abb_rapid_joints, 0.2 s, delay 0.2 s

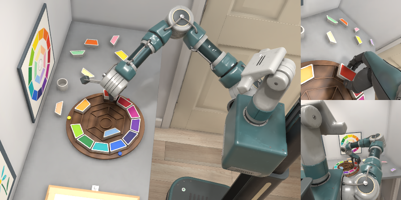R joints 114 26 -117 96 90 -104 146, 542 -137 59, 0 0 -100, 11 -99 0, 30, tips 15 23 124, 24 68 125, 6 68 125, -10 42 56, -22 42 51. Torso joints 574. Base. Camera 359 693 1181, 2 -60 -80, -98 -19 11
MoveAbsJ [113.5,25.6,-116.6,95.6,89.9,-104.2,146.5], vmax, fine, tool0;
g_MoveTo 29.7;
Set_thumb [15.1,23.3,124.5];
Set_index [23.9,68.1,125.3];
Set_middle [6.1,68.0,125.2];
Set_ring [-10.4,42.3,56.0];
Set_little [-21.9,41.8,51.0];
Set_torso [574.1];
Set_base [0.0,0.0,0.0];

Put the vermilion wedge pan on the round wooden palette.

MoveAbsJ [111.5,26.1,-117.2,96.9,87.4,-102.0,148.1], vmax, fine, tool0;
g_MoveTo 14.8;
Set_thumb [16.8,41.2,120.4];
Set_index [22.8,59.3,123.2];
Set_middle [6.3,59.2,122.3];
Set_ring [-10.2,42.2,56.0];
Set_little [-21.2,40.9,51.8];
Set_base [0.2,0.2,0.0];
